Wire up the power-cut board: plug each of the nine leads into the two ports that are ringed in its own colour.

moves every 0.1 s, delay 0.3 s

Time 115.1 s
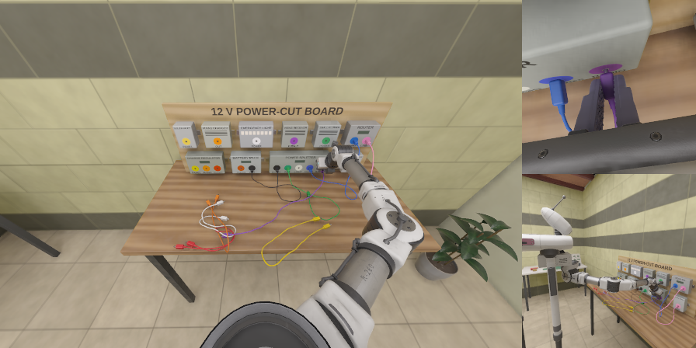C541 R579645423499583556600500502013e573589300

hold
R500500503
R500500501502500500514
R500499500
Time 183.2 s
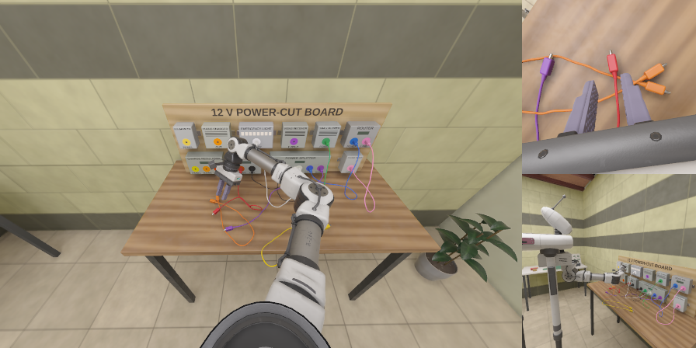C541 R457643372469586461422500562027e535594327

hold
hold
R498505497501501499492
R496510494
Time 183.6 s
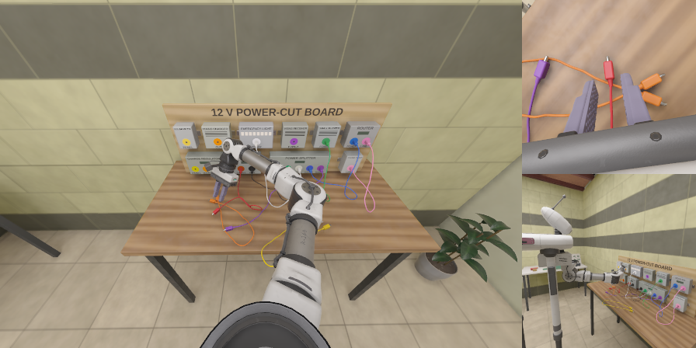C541 R455644371469586460421500561027e533594327

R495514491502503498500
R494516490503504498500e508504496
R495518492503504498500
R496520494502503498500
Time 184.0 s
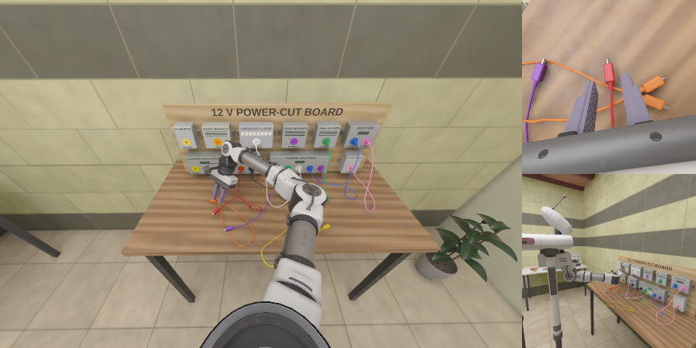C541 R454647369470588462422500563027e535596327

R498519497
R500517499
R500512501
R500507500
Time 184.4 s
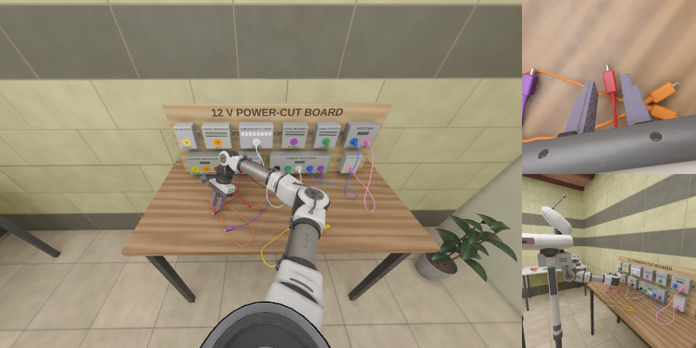C541 R452656366471589466425500566022e536599325

R500503500
hold
hold
R500500499500500500481
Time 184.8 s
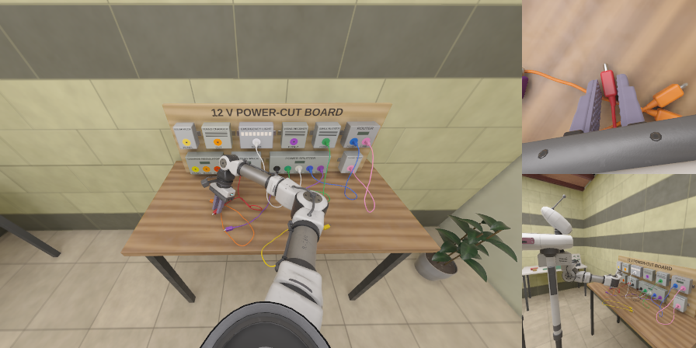C541 R452659367471589466425500566019e536601325

hold
R500500500
hold
hold
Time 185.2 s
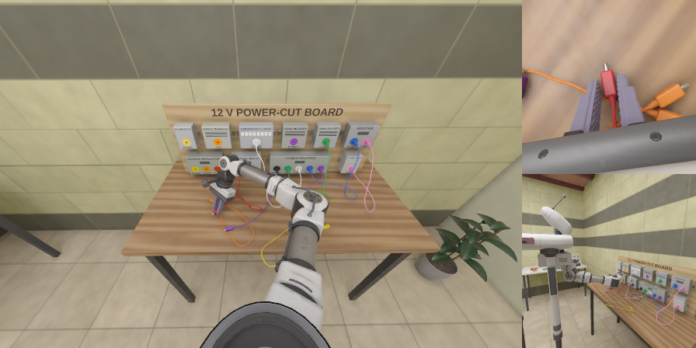C541 R452659366471589466425500566019e536601325

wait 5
R500500499
hold
hold
hold
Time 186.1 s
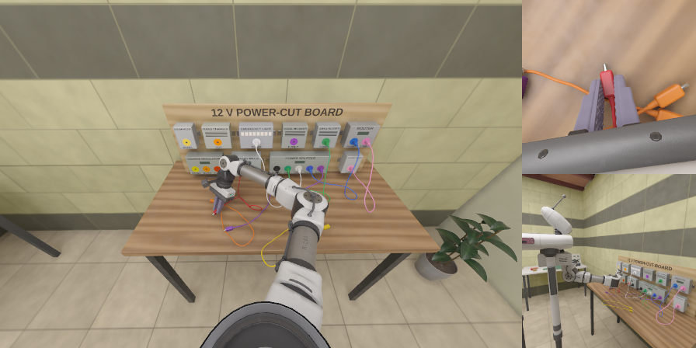C541 R452659366471589466425500566013e536601325

R500491500
R500482500500502500500e504488501
R500473502500507500500
R499470504500512501500
R498473504499516501500
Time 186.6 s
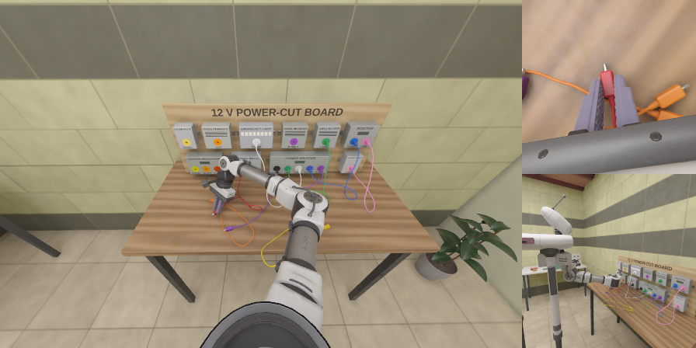C541 R452657366471589466425500566013e537599325

R499479505499518501500
R498483505499519501500e513493495
R498485505499519502500e513492495
R498486506499519502500
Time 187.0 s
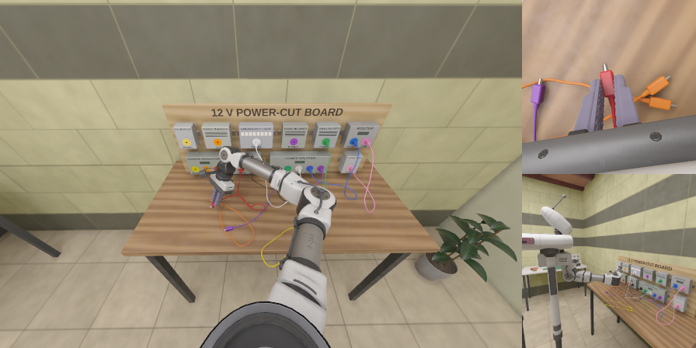C541 R452646368464589472438500579013e541595324

R499486507499519502500
R498486507499519501500
R497486508500519501500
R497488509500519501500e507491497
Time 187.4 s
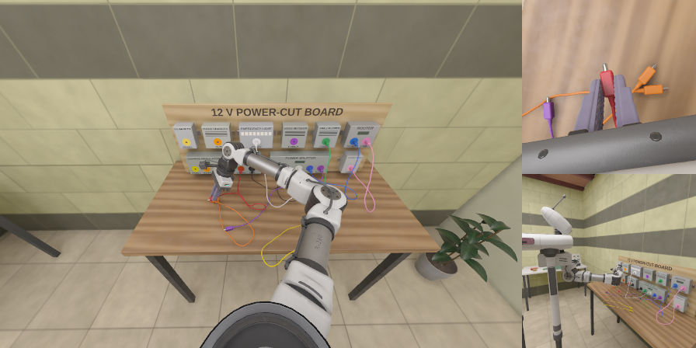C541 R451640370456588482462500593013e546593322

R497489510500519502500e507490497
R497490512500519502500
R496492512500519502500
R496493513500519501500
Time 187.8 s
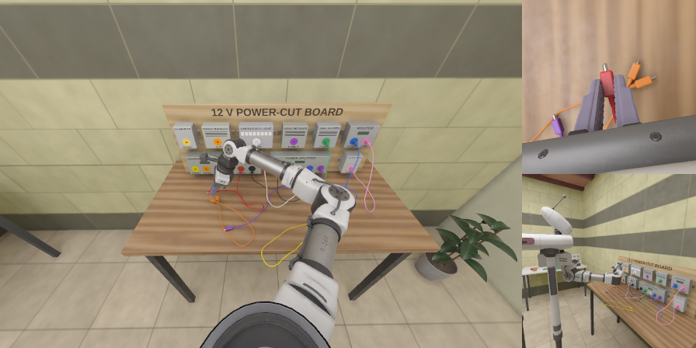C541 R450634374452587495489500599013e549589320

R496495514500519501500
R495497515500519501500e499491501
R495500515500519502500e499491501
R496501515501519502500
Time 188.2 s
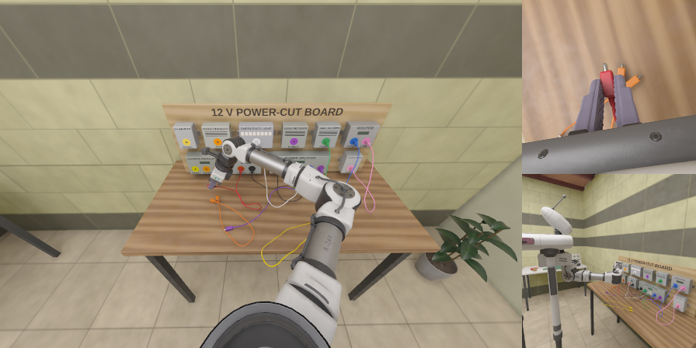C541 R448631379450586509517500599013e550586320

R497502514501519501500
R496503514500519501500
R496504514500519501500
R497506514501519501500
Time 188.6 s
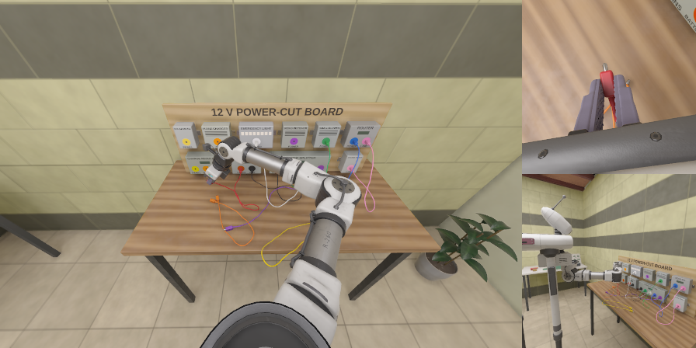C541 R446631385453585523543500590013e549583321

R497506514501519501500e491494505
R497507513501519501500e489494506
R498508513501519501500e487497507
R499509512501519501500e488500506
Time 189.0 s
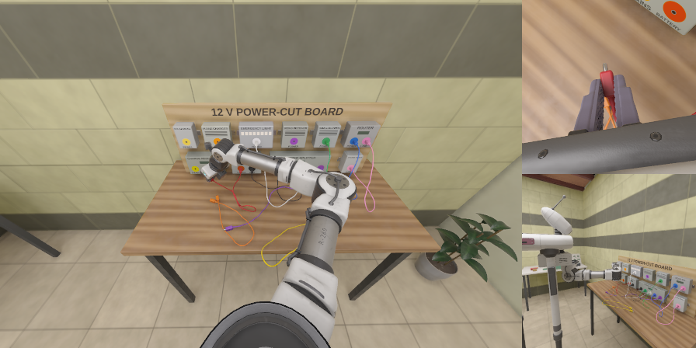C541 R445633391460584536566500575013e545581323

R498509512501519501500e486502507
R499509512501520501500e483502508
R499510512501520500500e482502508
R500510512501519500500e481503508
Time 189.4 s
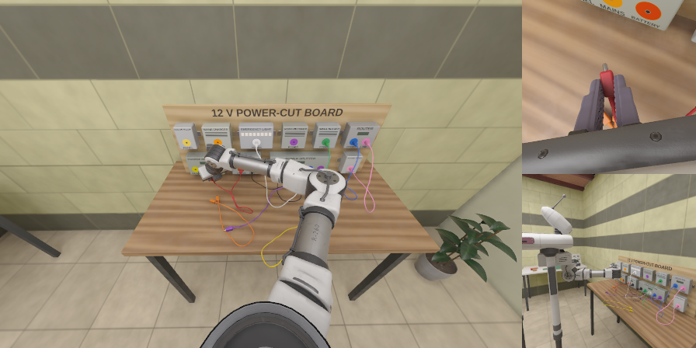C541 R444637396470583547584500554013e540581326

R500509512501519501500
R500510513501519501500
R500511515501519500500
R500511519501515500500
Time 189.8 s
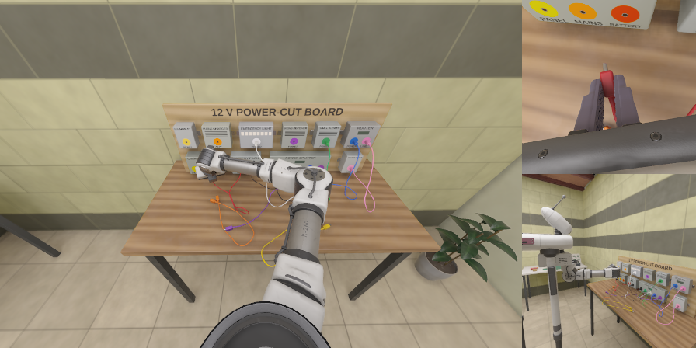C541 R444640402484582554596500529013e532582329

R500508521501511500500e479504505
R500504518500506500500e483501504
R499501513e490499502
R500501507
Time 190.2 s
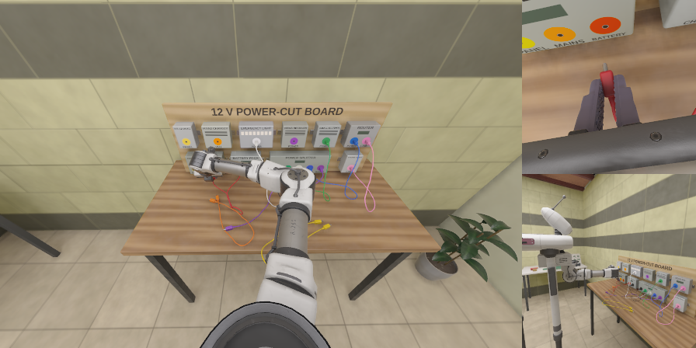C541 R444644409497581558600500505013e523585331

hold
hold
hold
R501500503
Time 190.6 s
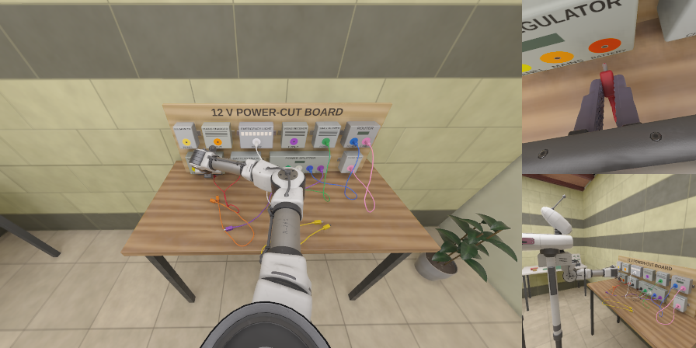C541 R444645413499581558600500502013e520585332

R502500506
R502499507
R501499508
R501500508
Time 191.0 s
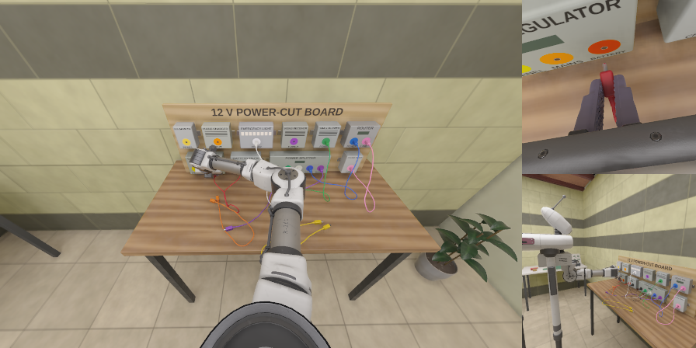C541 R444645414499581558600500502013e520586332

R500500508
R500500508
R499500508
R500500509500500500500
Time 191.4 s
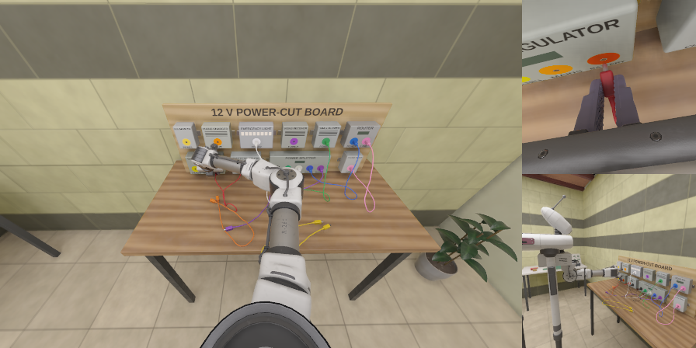C541 R445645418499582558600500502013e519586332

R500500510
R500500510
R500500509
hold
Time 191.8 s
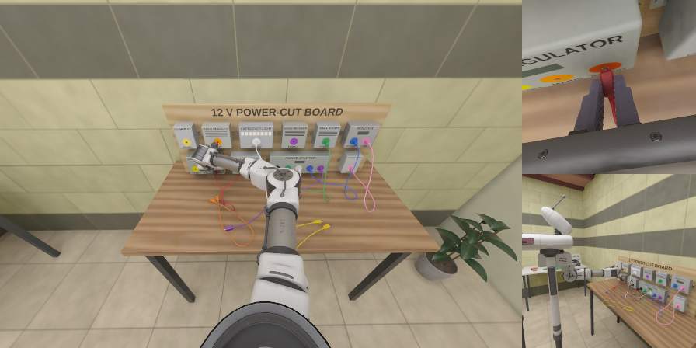C541 R444645420499582557600500502013e516587333

hold
R500500505
R500500501503499500514
R500500500
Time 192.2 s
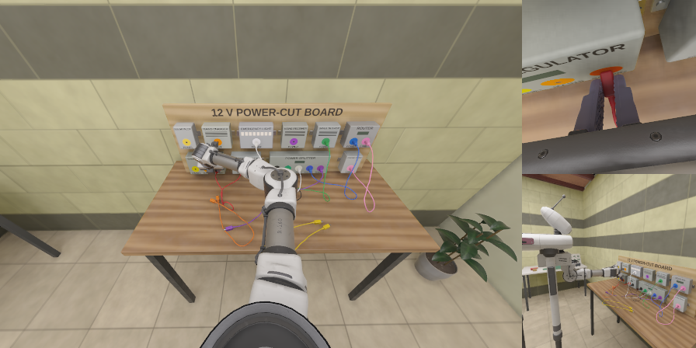C541 R444645421500583556600500501013e515587333

hold
hold
hold
hold
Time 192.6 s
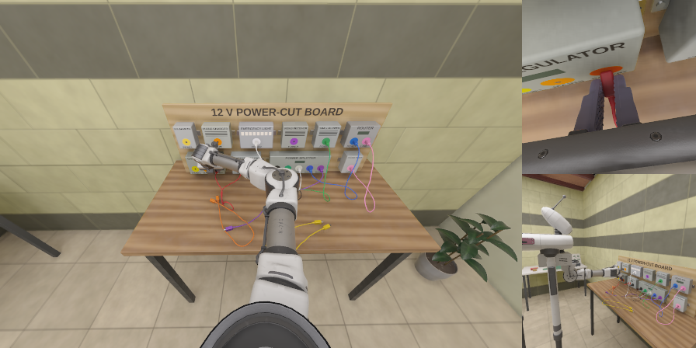C541 R444645420499582557600500502015e516587333

R501499499
R501494494e506493499
R500488487e509489499
R500483479499496500500e517489497
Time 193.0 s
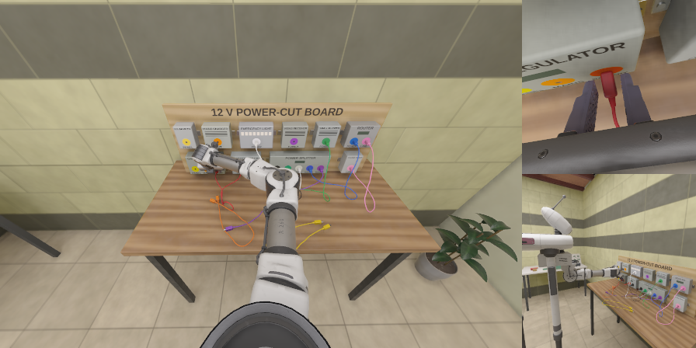C541 R444645420499582558600500502027e517587332

R501483474499491500500e525489495
R502487475499486500500
R502493478498482500500
R502496480498481500500
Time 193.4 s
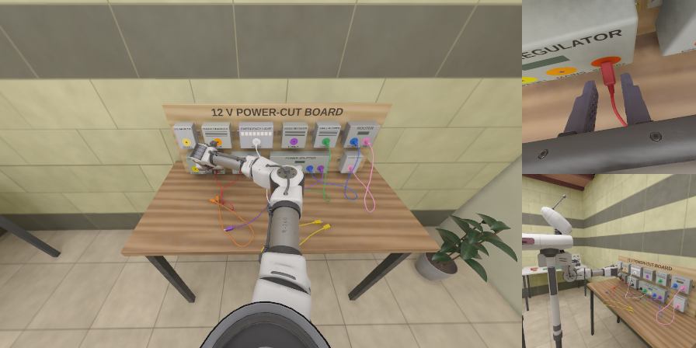C541 R444640414497582557600500506027e524583331

R502499480498481499500
R502502480499481499500e522500492
R502503481498482499500e520499492
R503504481498482499500e520502491
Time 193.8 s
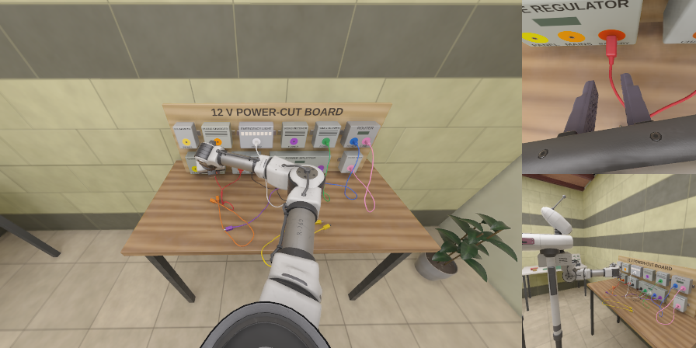C541 R445637404483583553595500530027e534582328

R502505481498481499500e517505492
R502507481499481499500e516505492
R502507481499482499500e515505492
R502507480499482499500e513504493
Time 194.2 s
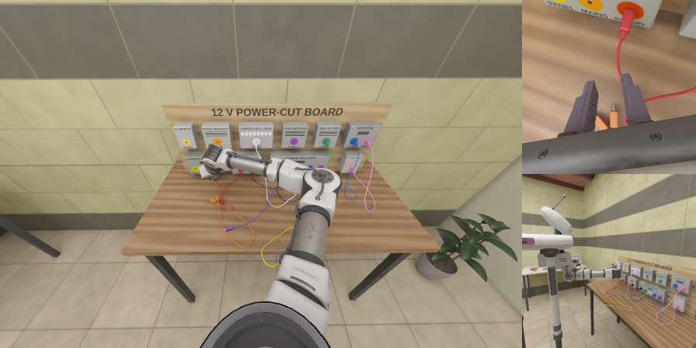C541 R447638396471585545584499554027e542583325

R502507481498482499500
R502507482498484499500
R501506484499488499500
R501506486500492499500
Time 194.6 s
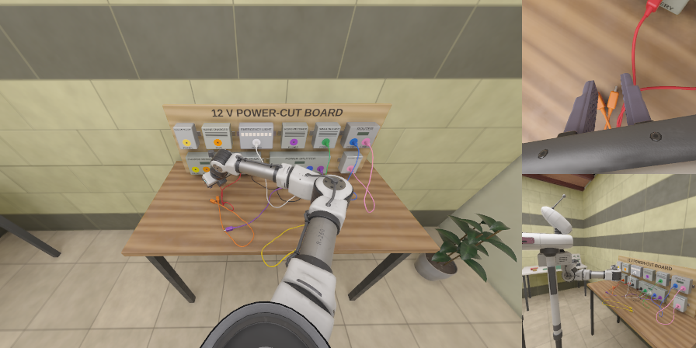C541 R447641388462586535566499575027e548584322

R501504489
R501502494
hold
hold
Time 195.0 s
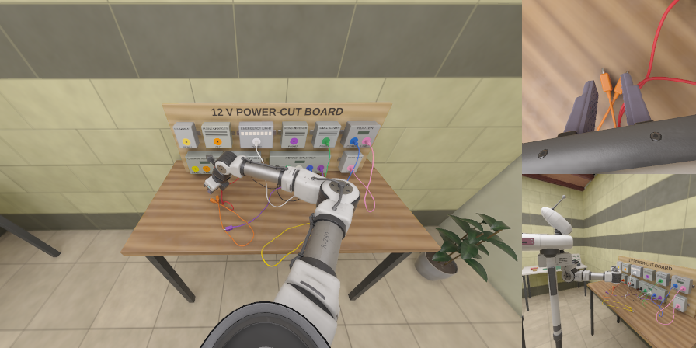C541 R448643382458587527554500584027e551586320

hold
R500504504499504500493
R500508508499509500500
R499509509500514500500e493499504
R500508508500517500500e493498504
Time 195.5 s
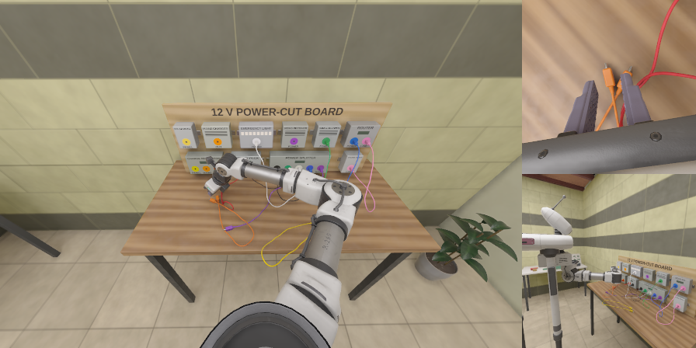C541 R448644381458587527554500584027e550586320

R500506507500519500500e492497505
R500507506500520500500
R500506506500520500500
R500507506500520500500
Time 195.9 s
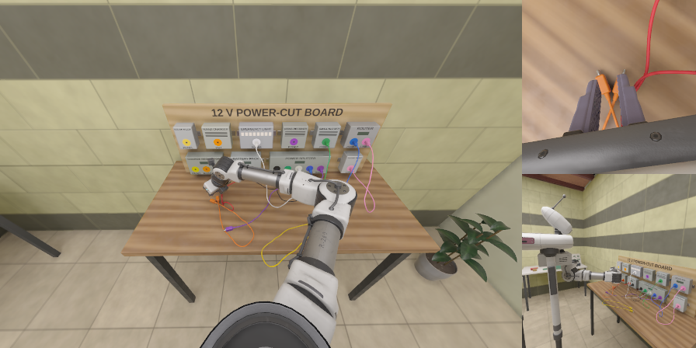C541 R448648384465587535570500571020e547587322

R500510506500520500500
R500512506499518500500e487504506
R500518505499512500500
R501521502500506500500
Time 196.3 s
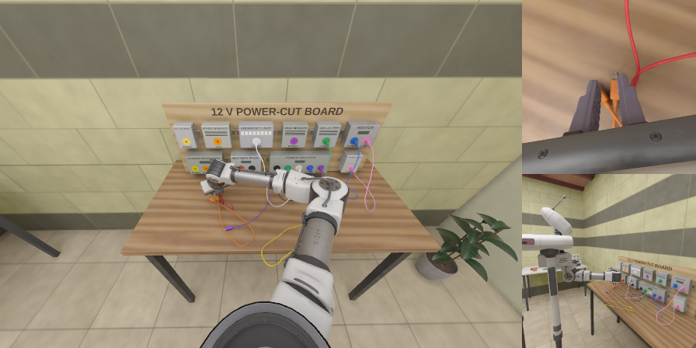C541 R448650387476587544588500548020e543588324

R502518495
R504511490
R504505489
R503501492
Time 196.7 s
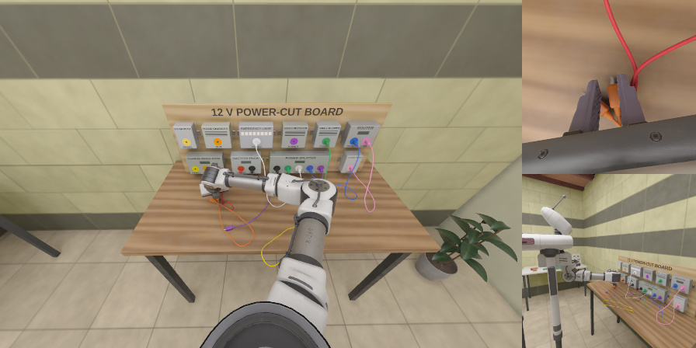C541 R448657388483587546594500534020e540592325

hold
hold
R500500500
R500500500500500500480
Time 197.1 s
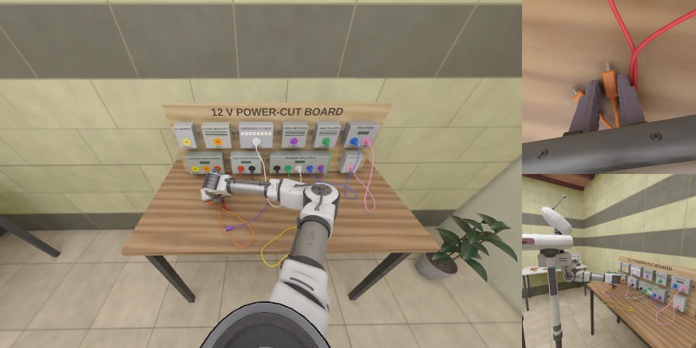C541 R449659384483587546594500534020e542593324

hold
hold
hold
hold
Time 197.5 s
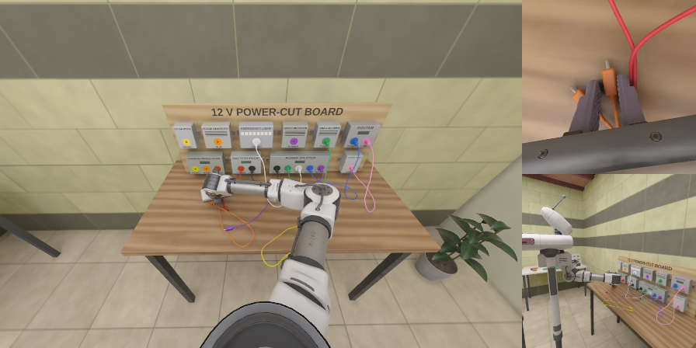C541 R449659384483587546594500534019e542593324

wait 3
R500491500
R498480500e499486502
R490467498500501500500e494479505
R480461495e486479508
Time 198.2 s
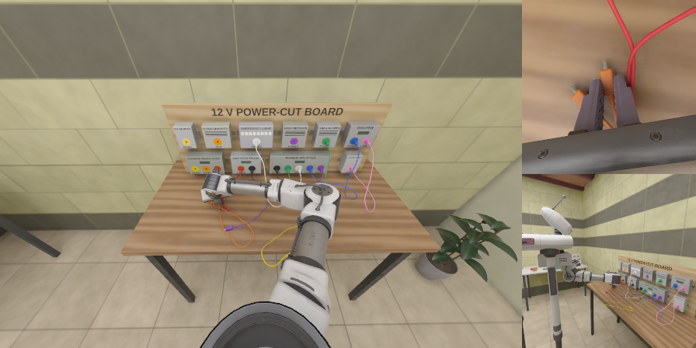C541 R449659384483587546594500534013e542592324

R466469496e474485512
R456483502500502500500e459493516
R457497516501508500500e451501516
R466503532502514500500e450502513
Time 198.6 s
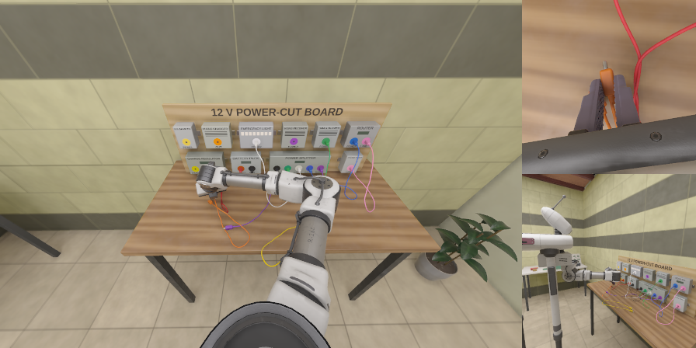C541 R444646383483587547594500533013e537585327

R483503545502517501500e456504509
R498500552503518501500e463504506
R505501548502515501500e472503503
R505505538502510500500e477504502
